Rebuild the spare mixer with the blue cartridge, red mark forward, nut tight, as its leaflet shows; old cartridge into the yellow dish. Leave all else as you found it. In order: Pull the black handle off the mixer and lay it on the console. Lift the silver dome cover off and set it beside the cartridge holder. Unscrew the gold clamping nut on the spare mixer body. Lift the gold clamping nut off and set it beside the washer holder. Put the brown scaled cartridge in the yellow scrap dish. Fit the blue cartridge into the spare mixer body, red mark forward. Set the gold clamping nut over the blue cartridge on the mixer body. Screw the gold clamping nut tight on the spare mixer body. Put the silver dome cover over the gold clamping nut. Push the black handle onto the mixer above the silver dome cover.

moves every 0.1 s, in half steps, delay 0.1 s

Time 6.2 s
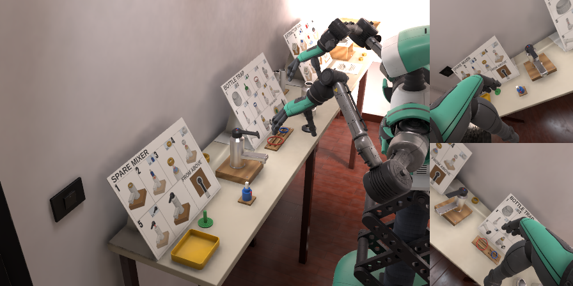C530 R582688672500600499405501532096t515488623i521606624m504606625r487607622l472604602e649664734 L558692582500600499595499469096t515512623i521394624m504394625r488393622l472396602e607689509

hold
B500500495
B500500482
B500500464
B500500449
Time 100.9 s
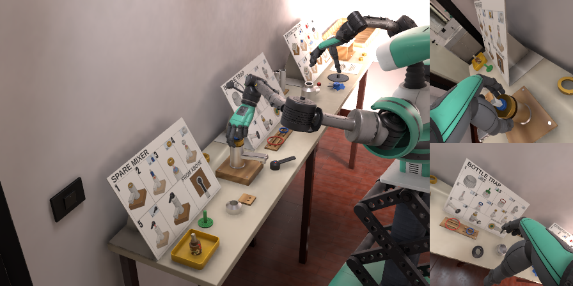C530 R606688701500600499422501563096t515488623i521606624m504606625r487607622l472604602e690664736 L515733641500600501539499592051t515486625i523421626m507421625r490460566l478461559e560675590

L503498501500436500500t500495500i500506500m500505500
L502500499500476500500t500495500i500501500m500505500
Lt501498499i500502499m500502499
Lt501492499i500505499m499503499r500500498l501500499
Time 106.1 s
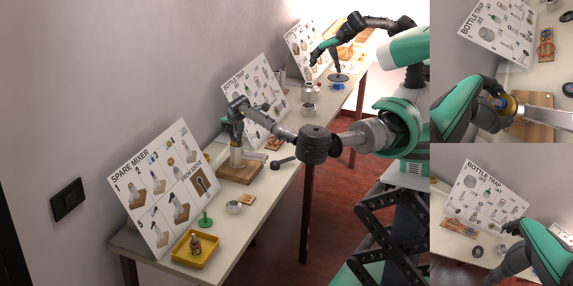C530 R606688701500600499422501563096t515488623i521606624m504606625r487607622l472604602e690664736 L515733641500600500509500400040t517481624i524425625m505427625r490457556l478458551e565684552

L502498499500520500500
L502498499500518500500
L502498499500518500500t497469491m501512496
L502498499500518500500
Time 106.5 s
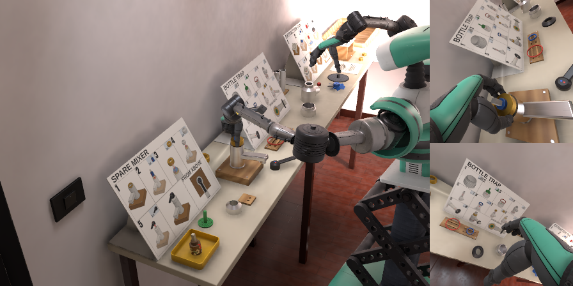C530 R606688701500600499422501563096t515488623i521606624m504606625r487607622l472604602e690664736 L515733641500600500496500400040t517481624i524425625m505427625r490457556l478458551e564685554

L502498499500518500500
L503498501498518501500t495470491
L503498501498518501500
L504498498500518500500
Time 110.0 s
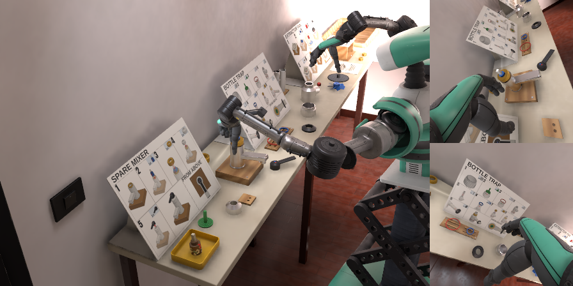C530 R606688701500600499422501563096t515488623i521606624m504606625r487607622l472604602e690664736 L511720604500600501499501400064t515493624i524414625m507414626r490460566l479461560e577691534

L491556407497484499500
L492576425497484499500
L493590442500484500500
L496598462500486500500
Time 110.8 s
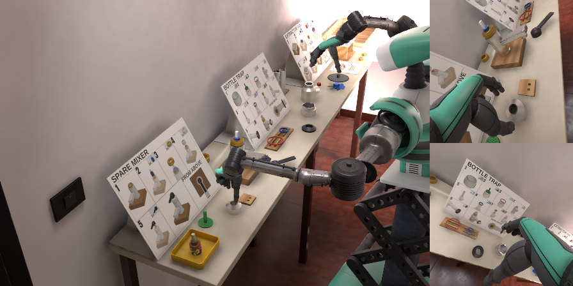C530 R606688701500600499422501563096t515488623i521606624m504606625r487607622l472604602e690664736 L509751582500600500518500402064t515493624i524414625m507414626r490460566l479461560e586698525

hold
hold
hold
L501524502t500498500i500502500m500503500
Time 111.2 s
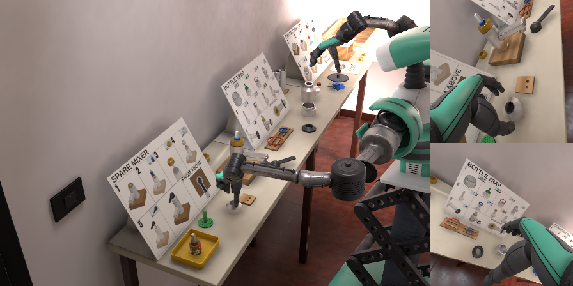C530 R606688701500600499422501563096t515488623i521606624m504606625r487607622l472604602e690664736 L509753582500600500519499402064t515493624i524414625m507414626r490460566l479461560e586698525

L501546502t500497500i500501500m500502500l500500499
L502554499t500492500i500504500m500504499r500500498l500499498
L500544500t500496500i500504500m500504500r499500500l500499500
L500526500t500496500i500505500m500505500r500500501l500500501
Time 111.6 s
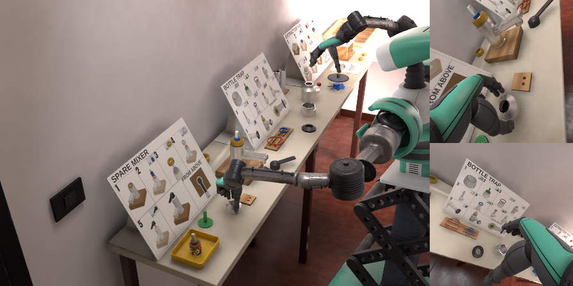C530 R606688701500600499422501563096t515488623i521606624m504606625r487607622l472604602e690664736 L509763582500600500519499402054t515487625i524418625m506418625r490460565l479461559e585698526

Lt500496500i500505500m500505500
Li500505500m500505500
Lt500500499i500501500m500501500
L500500500t500494499i500502499m500502499r500500499l500500499
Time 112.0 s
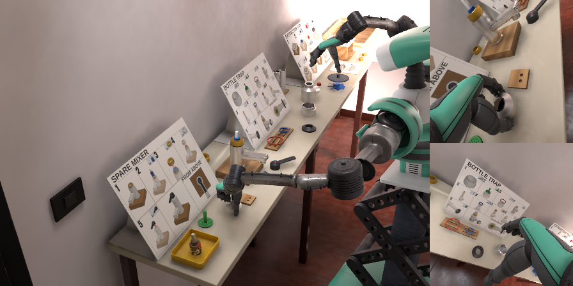C530 R606688701500600499422501563096t515488623i521606624m504606625r487607622l472604602e690664736 L509764582500600500519500402051t515487624i524421626m506422626r490460566l479461560e585698526

Lt501488499i500504500m500504499r500500497l501500497
Lt501485498i499506499m500506498
Lr500500497l501499497
L500486500500498500500t501485498i499509499m500508498r500500497l501500497
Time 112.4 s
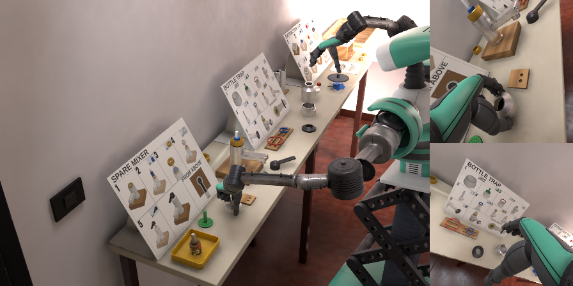C530 R606688701500600499422501563096t515488623i521606624m504606625r487607622l472604602e690664736 L509764582500600500519500402048t515485624i524421625m506421625r490460563l479460556e585698526

L500462500r500500497l500500498
L503432501501496502500m500508499r500500497l500500498
L503404501501492502500i499508499r500500497l500500498
L501388502502490499500
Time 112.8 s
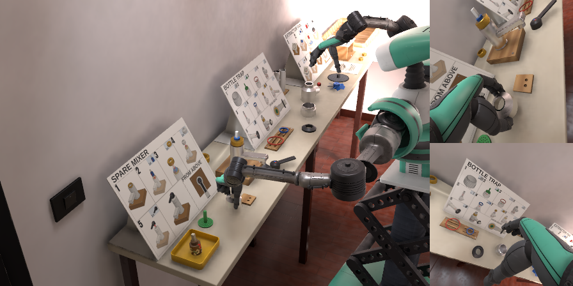C530 R606688701500600499422501563096t515488623i521606624m504606625r487607622l472604602e690664736 L509752582499600500522500402048t515485624i524422625m506422625r490460559l479460554e588698524

L501382502501490497500r500499498l500499498e503500501
L501386513499490498500e494498507
L504390527500488500500
L506402552500488500500r499499499l500499499
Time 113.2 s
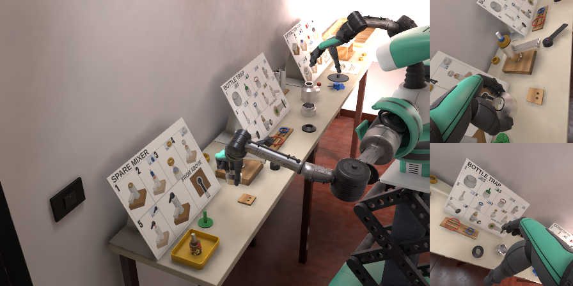C530 R606688701500600499422501563096t515488623i521606624m504606625r487607622l472604602e690664736 L510728585500600500530501405048t515485624i524422625m506422625r491459558l479460552e587697525

L509424577499488498500
L510446599499488498500
L511466607500488500500r500499499l500499499
L512478613500490500500
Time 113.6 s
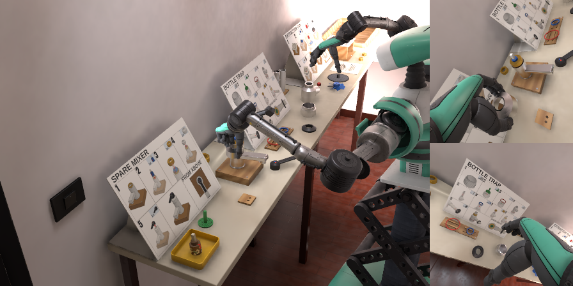C530 R606688701500600499422501563096t515488623i521606624m504606625r487607622l472604602e690664736 L512715606500600500539500408048t515485624i524422625m506422625r490458556l478458551e580692531

L512482613500490500500
L512484613501490502500
L513486615503490501500e465468553
L514498608502488499500e469468552
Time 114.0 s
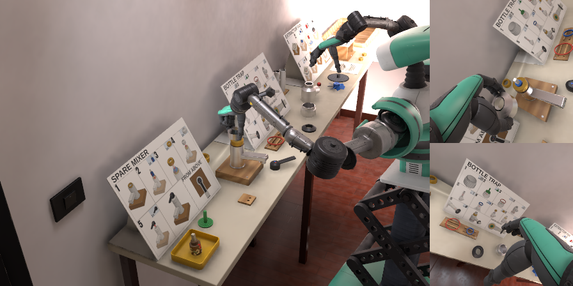C530 R606688701500600499422501563096t515488623i521606624m504606625r487607622l472604602e690664736 L514712627500600500545500411048t515485624i524422625m506422625r490458556l478458551e571686541

L512520594500488500500
L508542565501490502500
L503552531
L500552504
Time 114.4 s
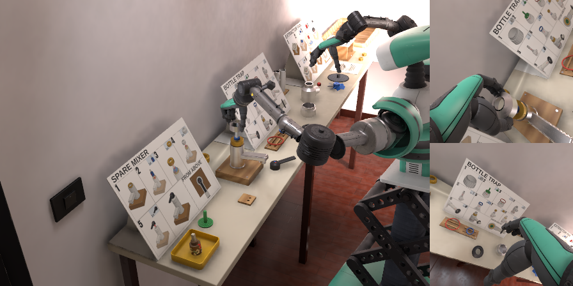C530 R606688701500600499422501563096t515488623i521606624m504606625r487607622l472604602e690664736 L515721642500600500551500414048t515485624i524422625m506422625r490458556l478458551e567684548

L501546497500498500500
L499532498
L500514500
hold
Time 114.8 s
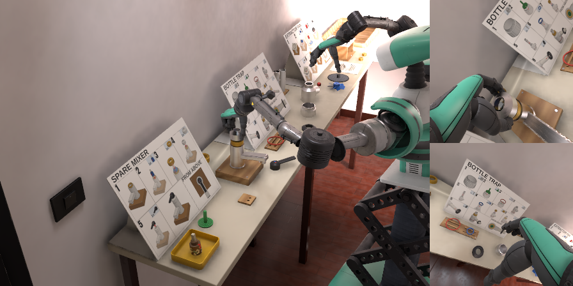C530 R606688701500600499422501563096t515488623i521606624m504606625r487607622l472604602e690664736 L515726641500600500552500414048t515485624i524422625m506422625r490458556l478458551e567686547

hold
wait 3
L499502498
L499506498
L501510497
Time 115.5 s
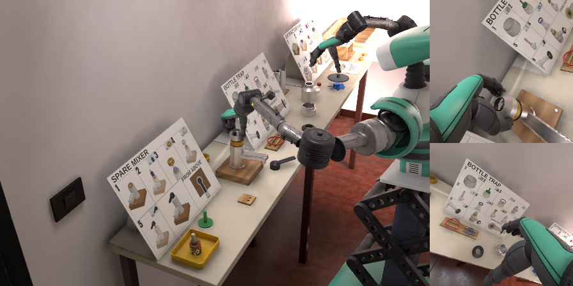C530 R606688701500600499422501563096t515488623i521606624m504606625r487607622l472604602e690664736 L515727641500600500552500414048t515485624i524422625m506422625r490458556l478458551e567686547

L502510499
L500508500
L500508500
L500510500
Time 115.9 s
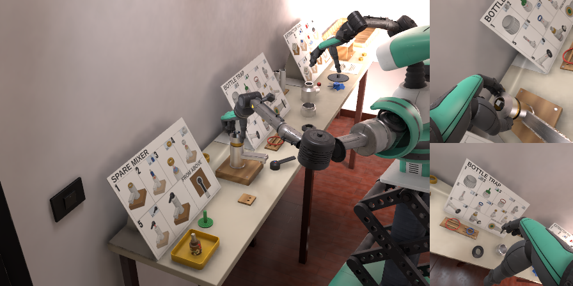C530 R606688701500600499422501563096t515488623i521606624m504606625r487607622l472604602e690664736 L515729641500600500552500414048t515485624i524422625m506422625r490458556l478458551e568687547

L500510500
L500510500
L500510500
L502510499
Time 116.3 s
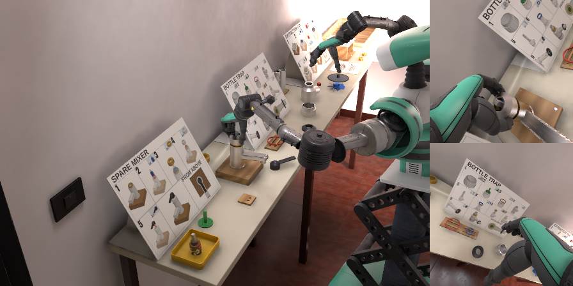C530 R606688701500600499422501563096t515488623i521606624m504606625r487607622l472604602e690664736 L515731641500600500552500414048t515485624i524422625m506422625r490458556l478458551e568687547

L500508500
L500508500
L500508500
hold
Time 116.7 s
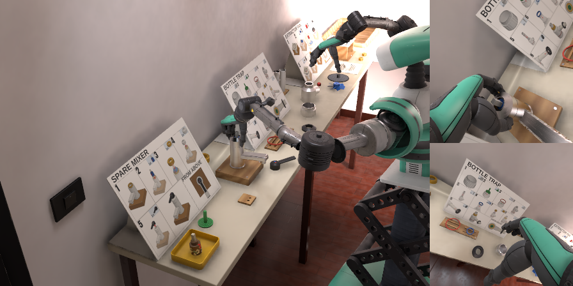C530 R606688701500600499422501563096t515488623i521606624m504606625r487607622l472604602e690664736 L515733641500600500552500414048t515485624i524422625m506422625r490458556l478458551e568688547

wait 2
Lt500489499i499506500m500506499r500499500
Lt500496500i500502500m500502500
Lt500501500i500499500m500499500r500501500
Lt500501500r500501500
Lt500501500i500498500m500498500
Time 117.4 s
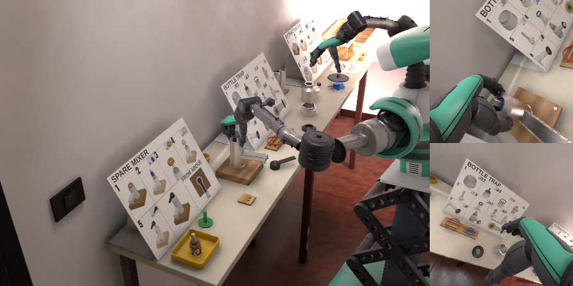C530 R606688701500600499422501563096t515488623i521606624m504606625r487607622l472604602e690664736 L515733641500600500552500414051t515487624i524420625m506421625r490458556l478458551e568688547

Lt500502500i500498500m500497500
Lt500504500i500496500m500496500
Lt500503500i500497500r500500501l500500501
Lr500501502l500502504
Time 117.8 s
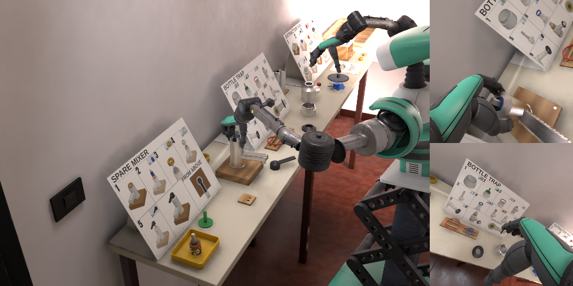C530 R606688701500600499422501563096t515488623i521606624m504606625r487607622l472604602e690664736 L515733641500600500552500414058t515490624i524417625m506417625r490458556l478458551e568688547

L500500500r500501506l501502506
L500496500t500502500i500498500m500497500l500501503
L500474500l501502503
L500444500i500498500r500500502l501501503
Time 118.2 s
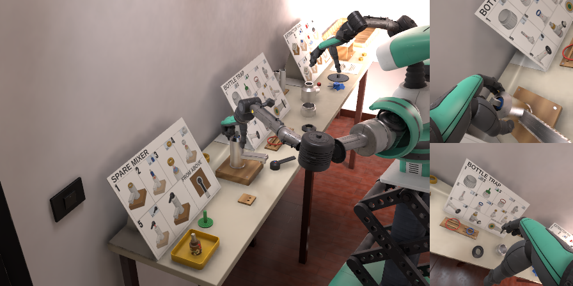C530 R606688701500600499422501563096t515488623i521606624m504606625r487607622l472604602e690664736 L515733641500600500552500414061t515491624i524415625m506415625r490460562l478460555e568687547

L502420499r500500502l501501503e501478506
L509412500t500497500i500503500m500503500r500500504l500500503e501476506
L537432505500498500500t500495500i500505500m500505500e506482495
L571468507500496500500t500495500m500505500
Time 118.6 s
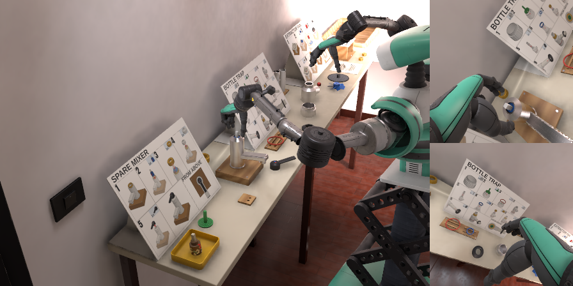C530 R606688701500600499422501563096t515488623i521606624m504606625r487607622l472604602e690664736 L518716641500600500552500415058t515490624i524417625m506417625r490460566l479461560e568683547

L595504510500494500500t499500500i499500500m500501500
L604532512t500495500i500502500m500502500r500500499l500500499
L600556512499496498500t500499500m500502500r499500500
L590570509499494498500t500497500i500502500
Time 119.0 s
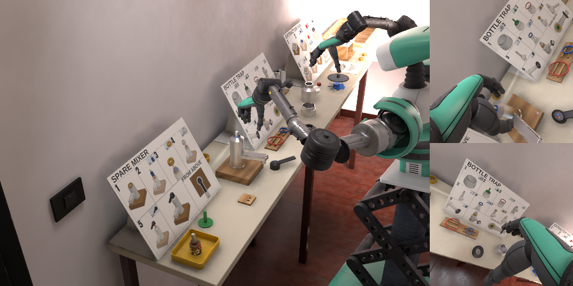C530 R606688701500600499422501563096t515488623i521606624m504606625r487607622l472604602e690664736 L538721644499600500555500417051t515486624i524420625m506420625r490460566l478461559e571686542

L574586508501494497500t500492499i500505499m500505499r500500498l501499498
L558598507501496497500t500497500i500502500m500502500r501500500l501500500
L537606505500496500500t500502500i500499500m500499500
L521602503500496500500i500498500m500498500r500500501e495512504
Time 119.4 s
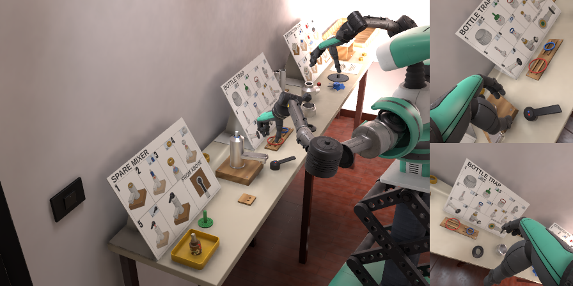C530 R606688701500600499422501563096t515488623i521606624m504606625r487607622l472604602e690664736 L550738645500600500558500419044t515481624i524423625m506423625r490460565l479461559e571691540

L510582502t500503500i500499500m500499500l500500501e494506507
L504556500500498500500
L502530499
hold
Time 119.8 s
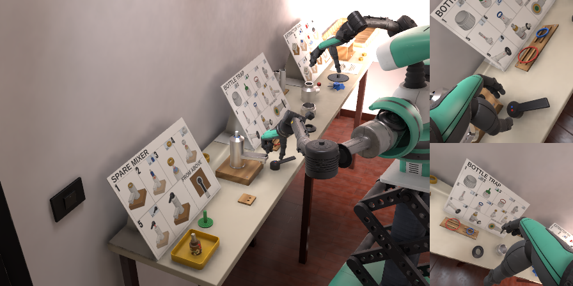C530 R606688701500600499422501563096t515488623i521606624m504606625r487607622l472604602e690664736 L552753645500600500560500420049t515485624i524421625m506421625r490460566l479461560e571692542

hold
hold
L499522498t500498500
L500544500500498500500t500494500i500503500m500503500r500500499l500500499
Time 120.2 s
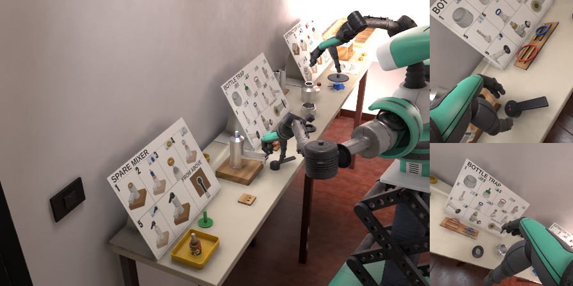C530 R606688701500600499422501563096t515488623i521606624m504606625r487607622l472604602e690664736 L552755645500600500560500420049t515485624i524421625m506421625r490460566l479461560e570692542

L500552500t500498500i500502500m500502500r500500501l501500500
L500544500t500496500i500505500m500505500r500500501l501500500
L500526500t500496500i500505500m500505500l500500501
Li500505500m500505500
